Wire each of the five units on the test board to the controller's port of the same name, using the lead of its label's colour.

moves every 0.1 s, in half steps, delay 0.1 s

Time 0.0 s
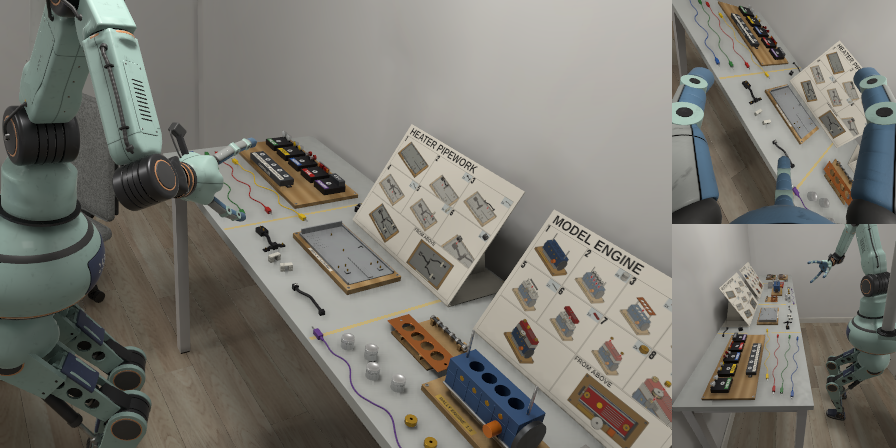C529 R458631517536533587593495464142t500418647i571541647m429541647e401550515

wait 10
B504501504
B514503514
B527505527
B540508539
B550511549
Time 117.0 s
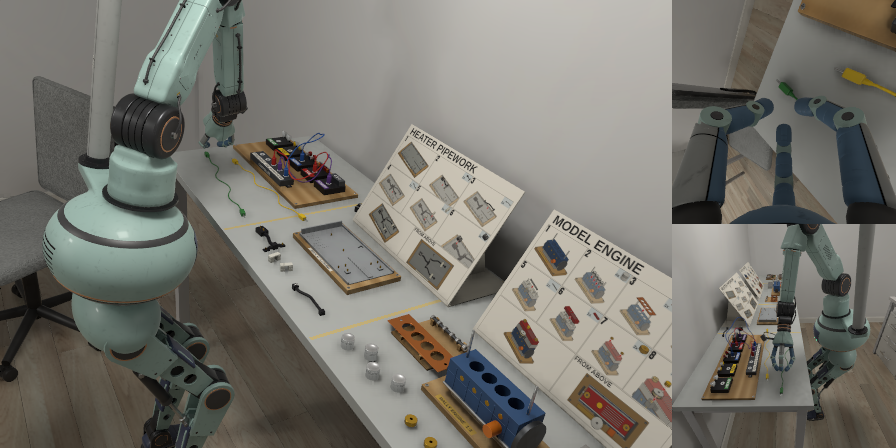C529 R420687697472573563529569434026t500479646i519511647m482510647e435560627

hold
hold
R490518526
R480536548500502500500
R480546548
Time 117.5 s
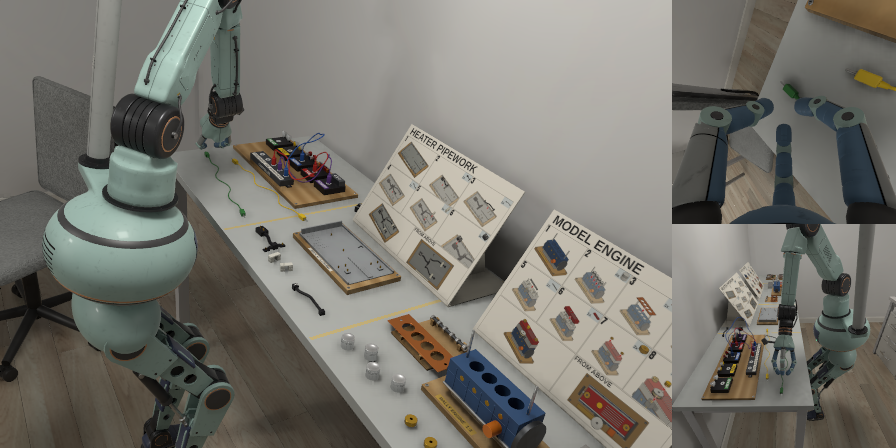C529 R418689701472572563529569434026t500479646i519511647m482510647e434564632

R484544537
R493538521
R498528508t500505500i495497500m505497500
R499516502
R500506500t500505500i495497500m505497500
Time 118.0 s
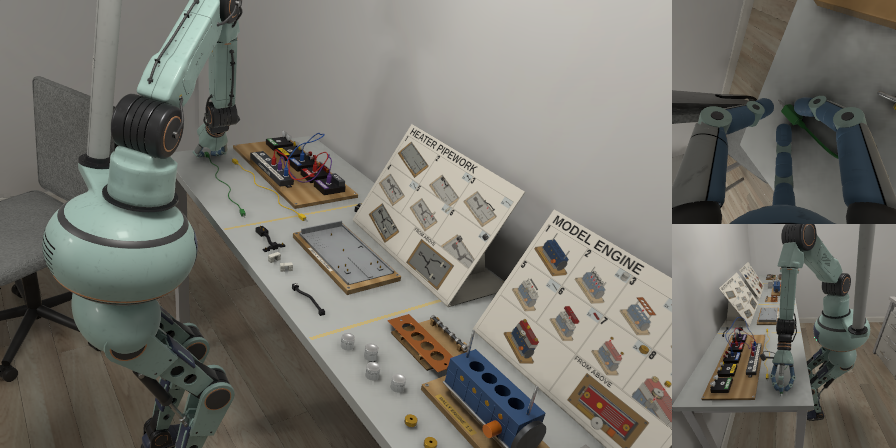C529 R415700707472572563529569434021t500481647i516509647m484509647e434572639

R500504500t500505500i495497500m505497500
R500504500t500505500i495498500m504498500
Rt500501500i498499499m503499499
Rt500504497i492497495m509496495
Rt500507495i487494492m513494492
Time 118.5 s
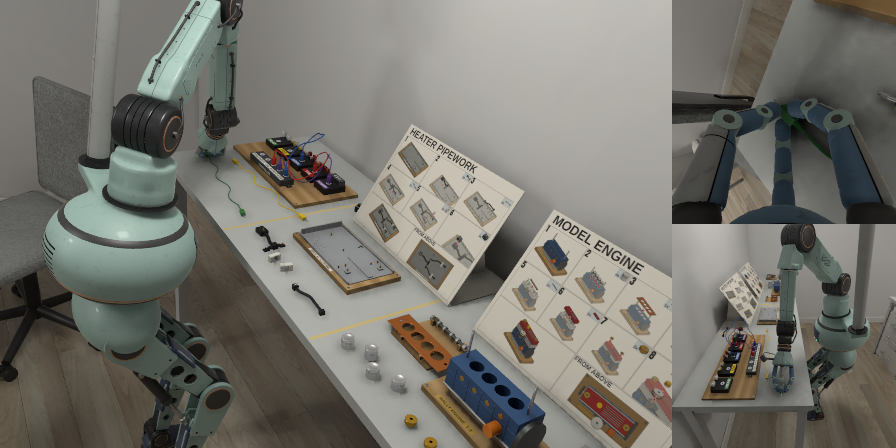C529 R415700707472572564529569434011t500487646i513506647m488506647e434573640

Rt500511494i482492489m518492489
Rt500509495i480492488m520492488
Rm520493488
R500498500t500505497
R500490500
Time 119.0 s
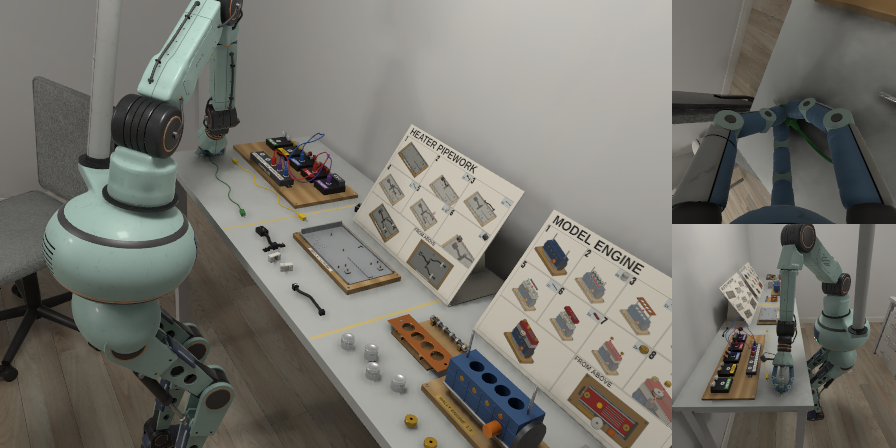C529 R415700708473572564529569434003t500494642i511503645m489503645e434572640

R500478500
R498462499
R498454499i480494488
R500470500
hold
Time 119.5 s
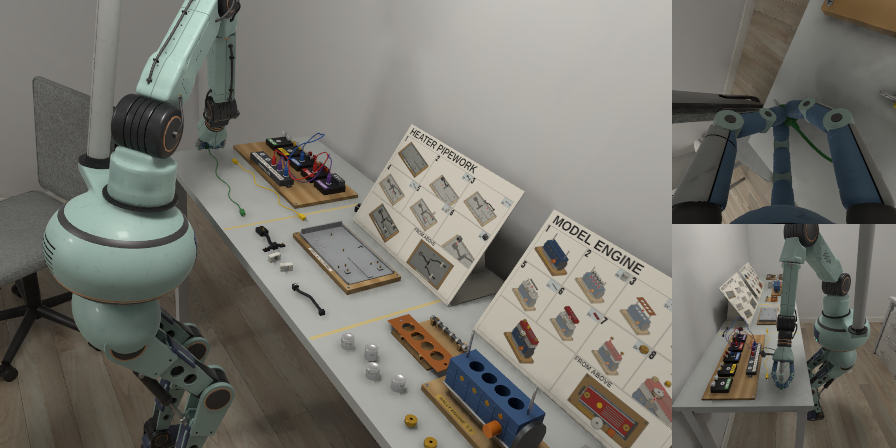C529 R415692707473572564529569434003t500494642i511503645m489503645e433566634

hold
R500500500
R503492499i479494488m521494488
R516456504499500497500m521494487
R533422507496498495500
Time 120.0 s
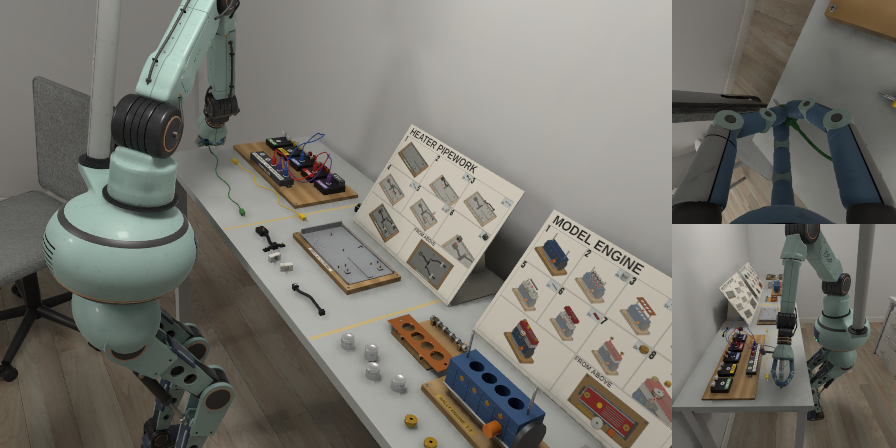C529 R416690707473572563529569434003t500494642i511503645m489503645e432563631

R553420491492494491500i479495487
R572438470488492484500m521495487
R582462452484490479500t500504498
R583480443482488476500
R580492440479484472500
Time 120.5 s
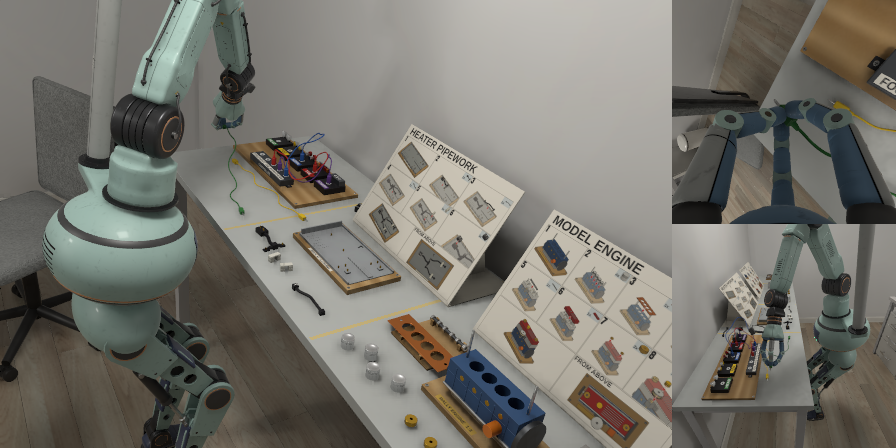C529 R434673700479581554542557430003t500494642i511503645m489503645e435551615

R577498440476482470500
R577502454474482469500
R579504471473480466500i478495487
R572504499471478465500m522495487
R555504540470476464500i478496487
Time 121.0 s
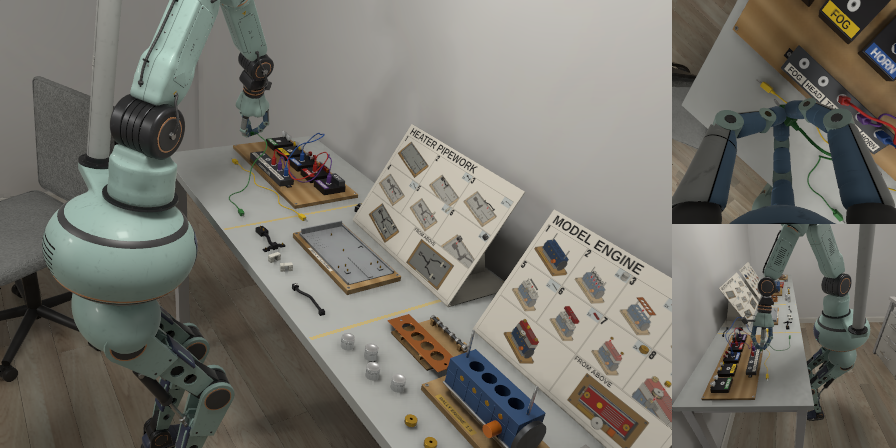C529 R456672688497594533567526430003t500494642i511503645m489503645e436551613

R536502575469474462500
R513502590468472459500m522496487
R499502591468472459500
R494504588469470462500t500503498
R491506585469470462500
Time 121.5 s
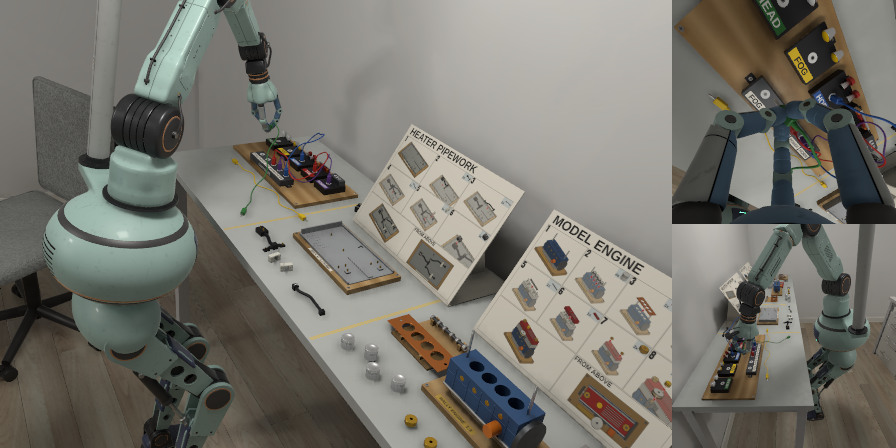C529 R463672706524597510583485446003t500494642i511503645m489503645e433562630

R493510581469470462500
R497516579471472463500t500503499
R502524574471472463500
R511534561472474468500
R522548542482482478500
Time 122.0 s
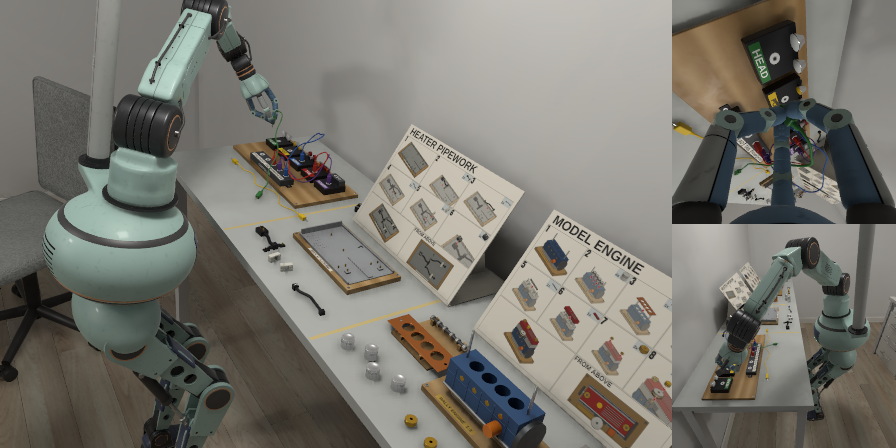C529 R463675728555583494581445479003t500494642i511503645m489503645e423588652

R523546524493492489500m522496487
R513526510t500502499
hold
R500500500501498498500
R500500500
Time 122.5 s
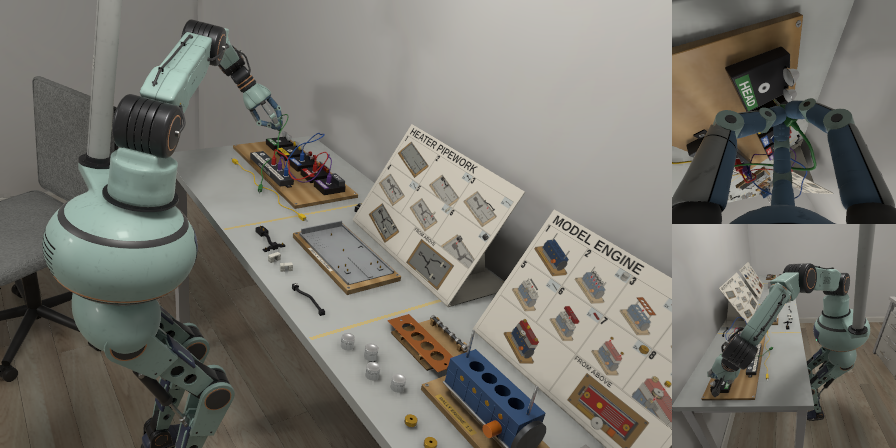C529 R468683734564576491576435490003t500494643i511503645m489503645e422603659

hold
R497508501499500502500
R497520501497500501500
R499526502496500500500
R499520502497500501500m523497487
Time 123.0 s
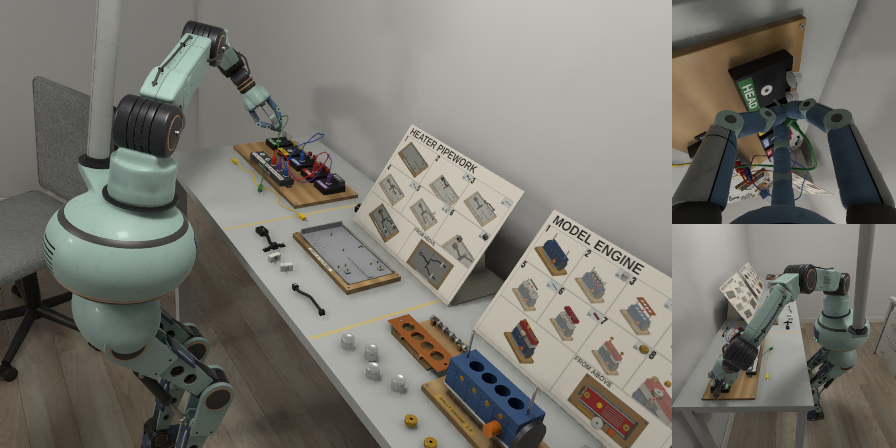C529 R467685734564576491576435491003t500494643i511503645m489503645e422605659

R500514500
R500510500t500501500i477496487
R500510500
R500512500
R500510500
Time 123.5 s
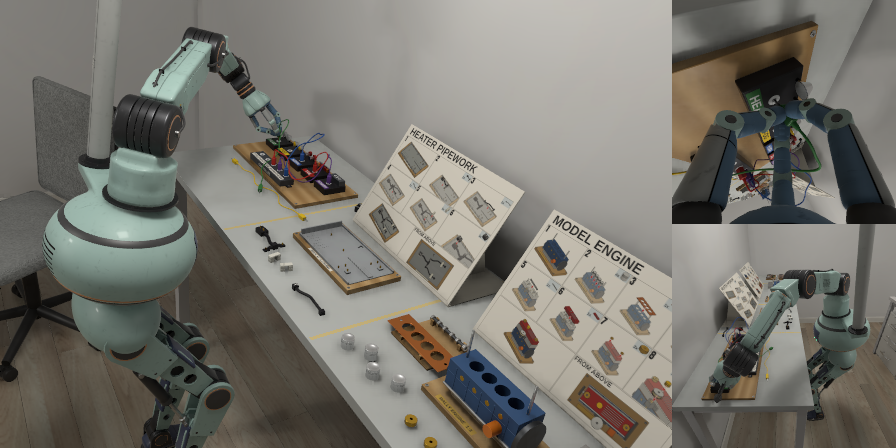C529 R467689734564576490576435492004t500494643i511504645m489504645e422609660

hold
R500504500i477496486
hold
hold
R500506500i476496486m523495486
R500510500t500501499i476496485m524495485
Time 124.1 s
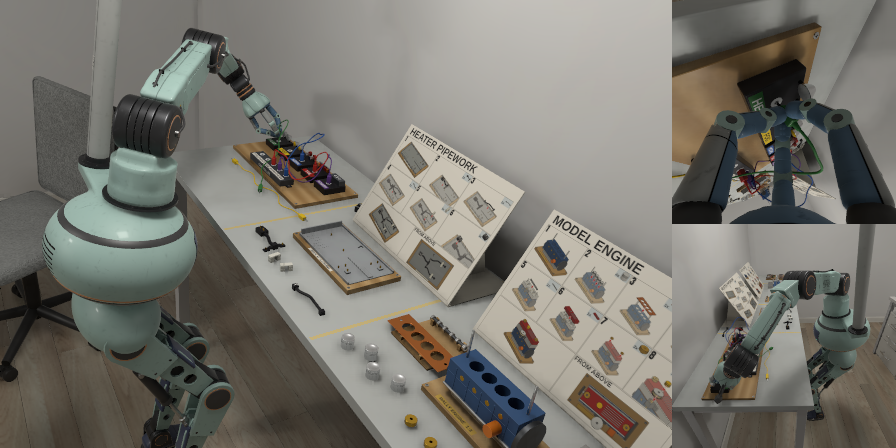C529 R467690734564576490576435492003t500494643i511504645m489504645e422609660

R500512500i476495485
Ri481496490m519496490
Ri493498497m507498497
R502500501t500498500i501501500m499501500
Rt500496501i503502500m497501500
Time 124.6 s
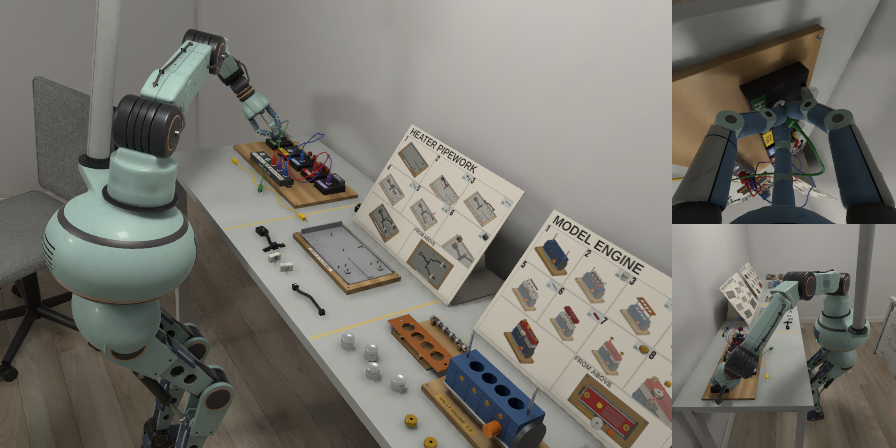C529 R467691734564576490576435492005t500495642i512505646m488505646e421610660

Rt500495501i503502500m497502500
hold
hold
Rt500496501i501501500m499501500
R500498500t500494503i501502501m499502501
R501490498501500507500t500494503
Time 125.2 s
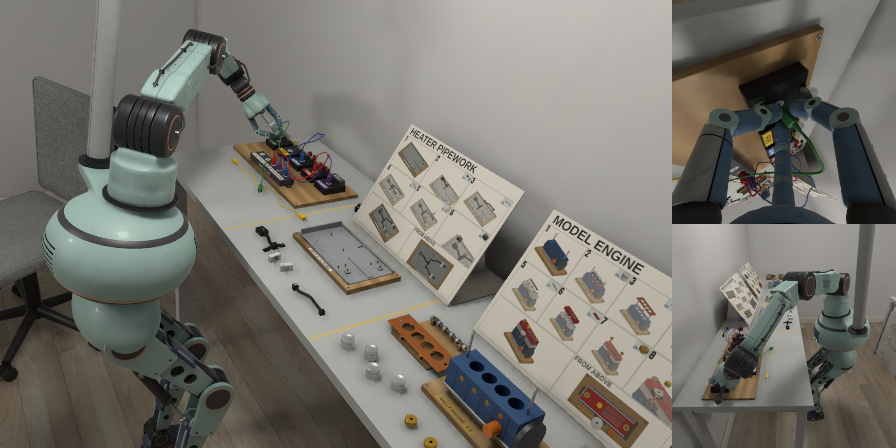C529 R467691734564576490576435492015t500487644i515507646m485507646e422610660

R503482499504500518500t500496502
R508476498505500535500t500497501i501501500m499501500
R510474499507500548500
R510476499508502555500
R510482499508500560500t500504500i496498500m504498500
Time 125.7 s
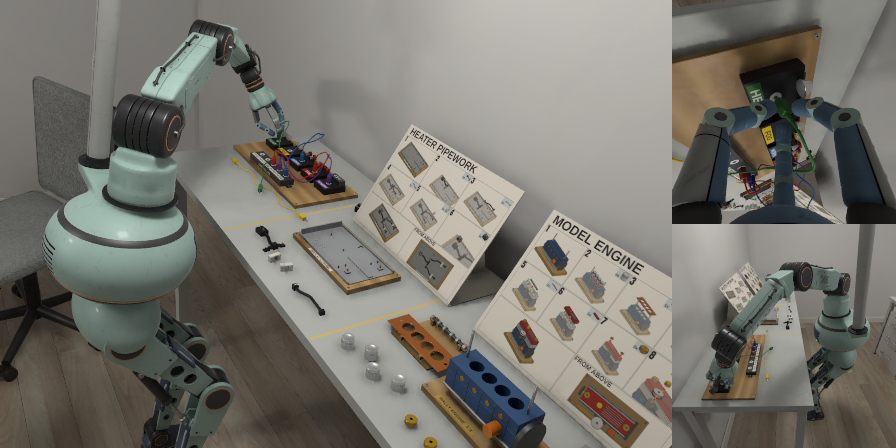C529 R468686734540592494591460490021t500482646i516509646m484509646e431601656

R510490499509500558500
R507496499508500551500t500505500i496498500m504498500
R504500500506500531500t500505500i496498500m505498500
Rt500504500i496498500m504498500
Rt500505500i496498500m505497500
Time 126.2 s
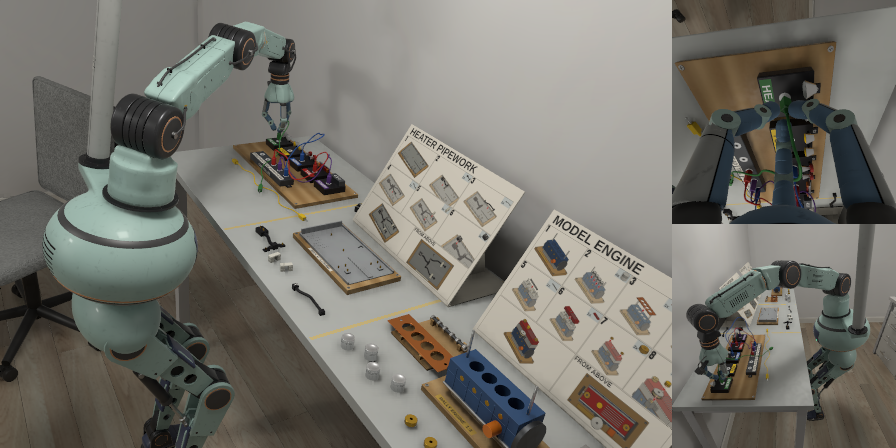C529 R469684734501600500599499489009t500488646i511506647m489506647e441603653

Rt500505500i496498500m505497500
Rt500505500i496497500m505497500
Rt500505500i495497500m501500499
R500506500t500505500i498500499m500500499
R500514500t500506499
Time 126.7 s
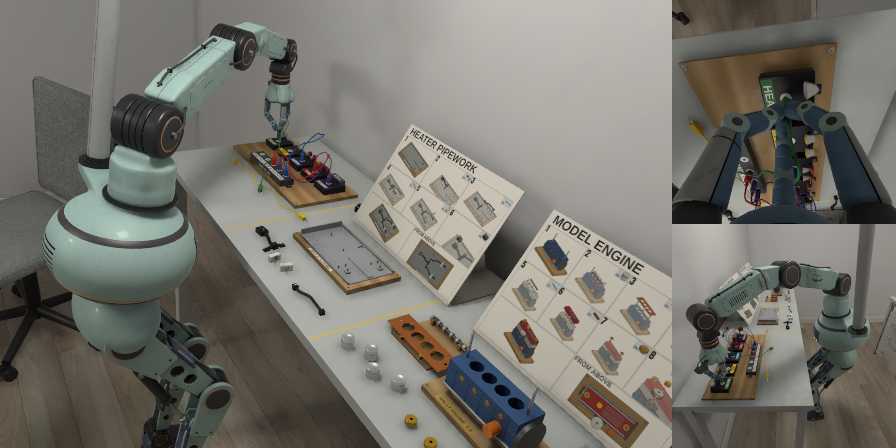C529 R469684734501600500599500488001t500494648i508505648m491505648e441603653

R500518500t500504498i494496497m506497498
R500520500t500506496i488493494m512494494
R500522500499500502500t500506495i487493493m513493493
R500526500t500508495i487493493m513494493
R498530499i486493492m514494492
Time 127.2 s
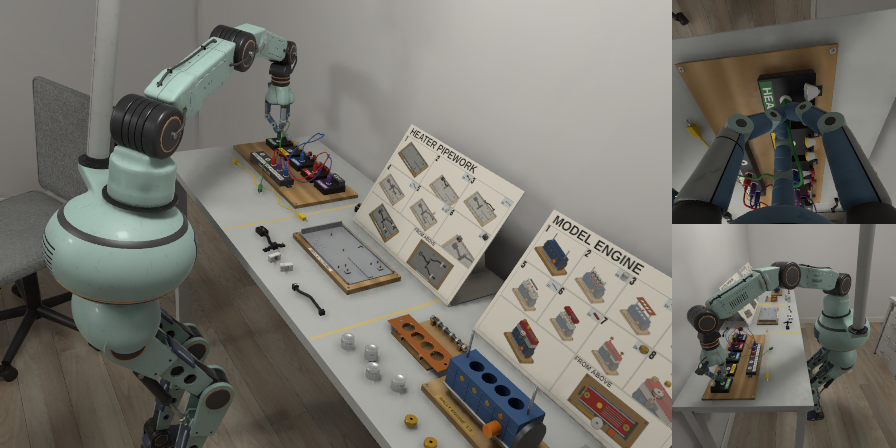C529 R469685734500600501599500488000t500496646i507503646m492502646e442604654

R498532499t500509495i485493492m515494492
Rt500510494i484493491m516494491
Rt500511494i484493491m517494491
Rt500512493i483492490m518493490
Rt500513492i482492489m519493489
R500522500t500514492i481491488m520492488
R500512500t500515491i480490487m521492487
R500502500
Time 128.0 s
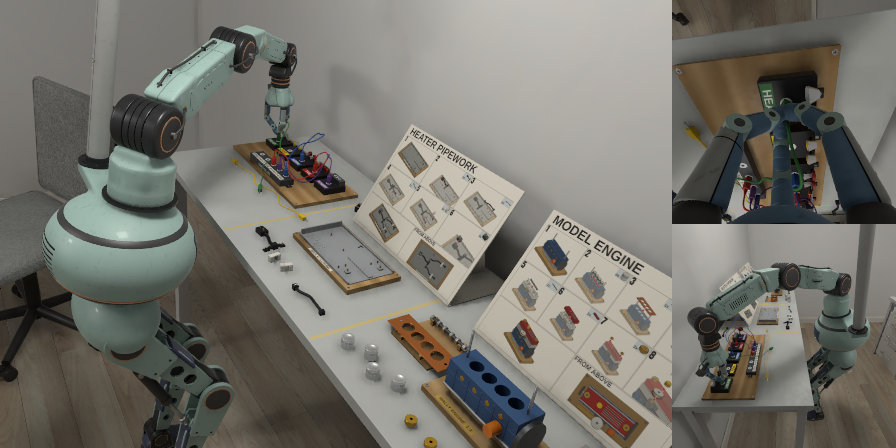C529 R469687734500600501599500488000t500495647i507502646m492501646e441605654

R500500500t500510493i486493491m516495491
Rt500498498i497500497m504501497
Rt500490500i505505500m496506500
Ri506506500m495506500
Rt500493501i506505501m496506501
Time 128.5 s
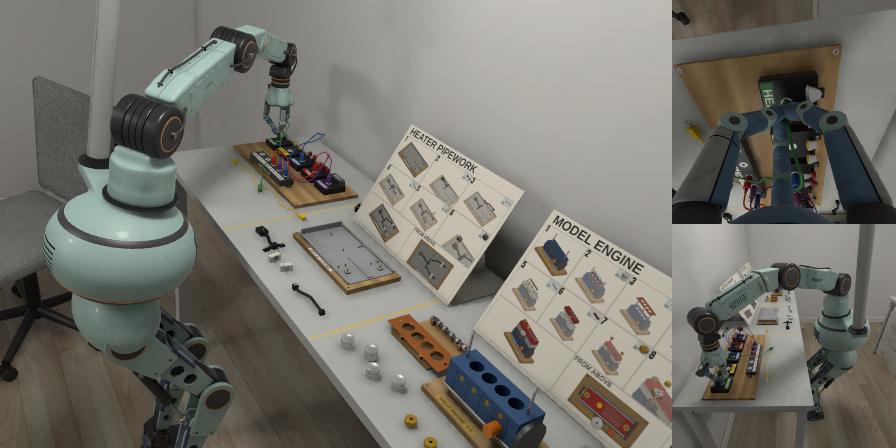C529 R469687734500600500599500488006t500489646i509505646m489504646e442605654

Ri503502501
hold
R500498500t500494500i505502500m495503500
R500486500
R500472500i504502500
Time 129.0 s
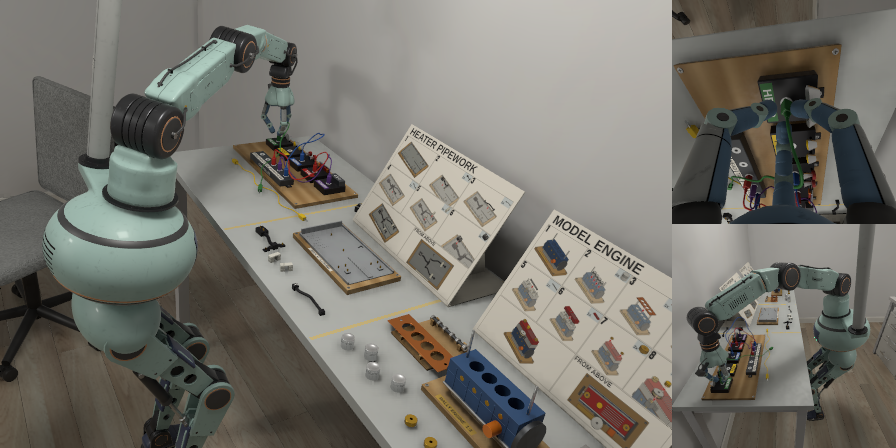C529 R469685734500600500599500488023t500480647i516509647m483509646e441604653

R500454500
R500444500
R500462500
R500488500
hold
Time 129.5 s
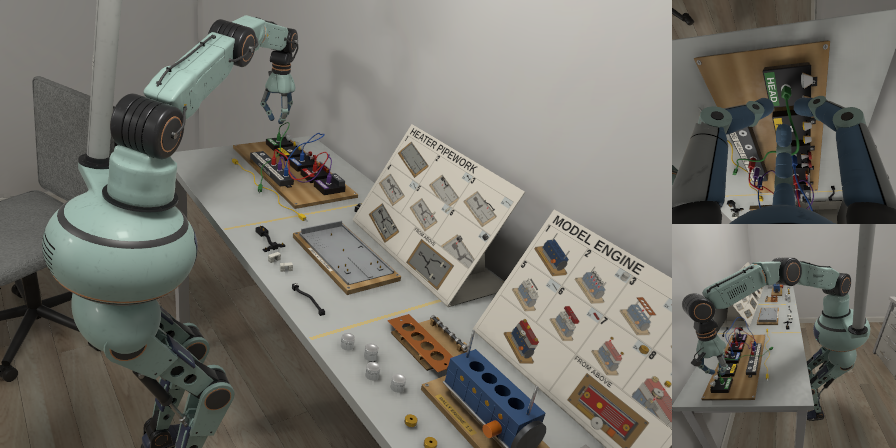C529 R469676734500600500599500488026t500479647i518510647m482510646e441600652

hold
R495470468497496501500
R493444436493492501500
R490454416482480504500
R488486411471468507500
R490504421467462509500
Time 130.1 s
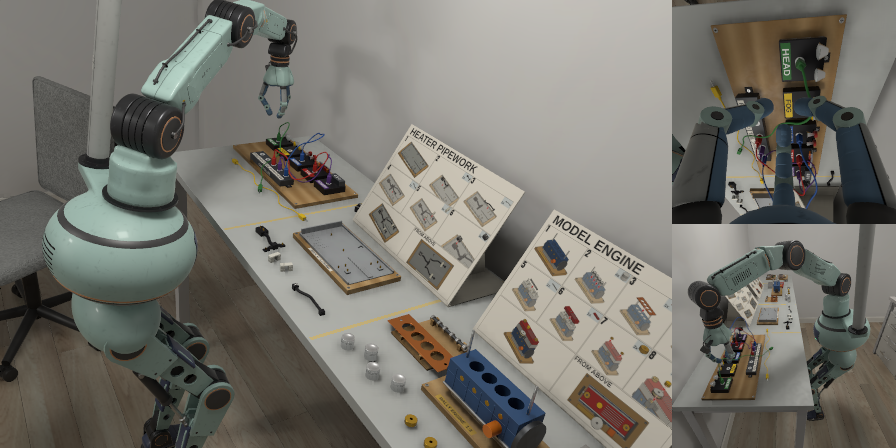C529 R467667720499600491600501500026t500479647i518510647m482510646e441584645

R491510431465458513500
R493514436466456515500
R493516443471458516500
R493516448473456519500
R492516449477456521500
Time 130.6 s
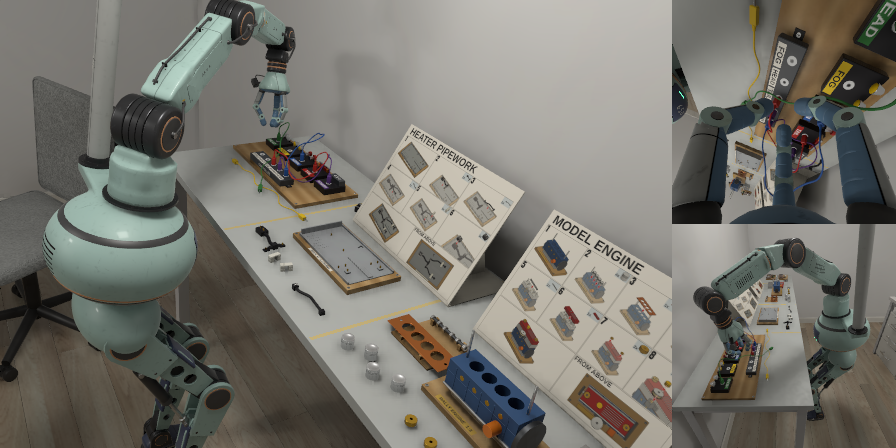C529 R465670701497592462591518536026t500479647i518510647m482510646e441586646

R494514450478456522500
R494512453480456523500
R493514455486456524500
R493514455490454526500
R493512455492454526500
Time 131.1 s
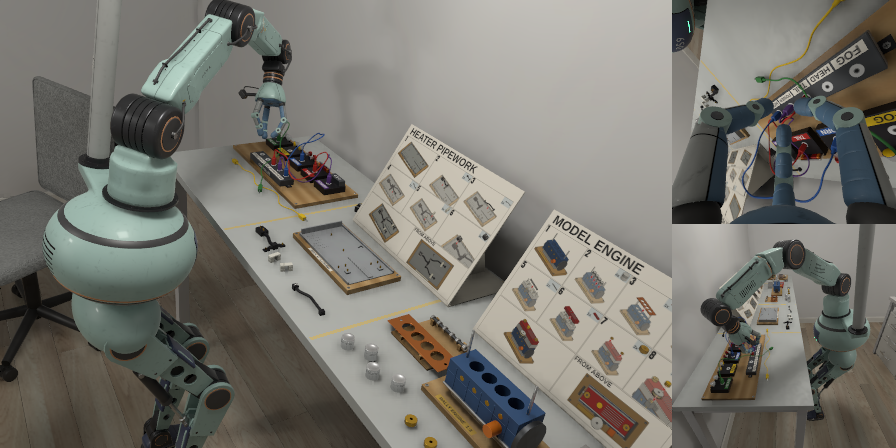C529 R463674687498584446562544565026t500479647i518510647m482510646e441585645

R494514458495454525500
R496512459500452525500
R495512460502452524500
R495510460506452522500
R495512460510452519500
